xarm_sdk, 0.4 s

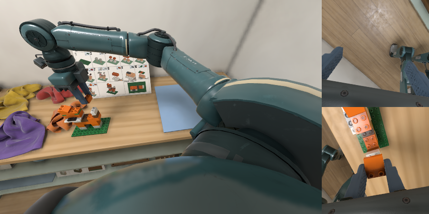R 520 -64 186, -1 0 -100, 74 -67 0, 31. L 336 469 225, 0 0 -100, 0 -100 0, 110. Base. Head -44 46. Camera 87 -56 464, 50 -48 -72, -69 -72 0
right.set_servo_cartesian([519.6, -64.0, 185.8, -179.8, 0.3, 48.1])
right.set_gripper_position(239)
left.set_servo_cartesian([335.8, 468.8, 225.4, -179.9, 0.0, 0.0])
left.set_gripper_position(850)
base.move(0.0, 0.0, 0.0)
head.move(-43.9, 46.2)

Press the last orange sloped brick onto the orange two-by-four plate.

right.set_servo_cartesian([552.5, -10.3, 163.9, -180.2, 0.0, 53.4])
right.set_gripper_position(3)
left.set_servo_cartesian([335.7, 468.9, 225.3, -180.0, 0.0, -0.1])
head.move(-43.8, 46.2)
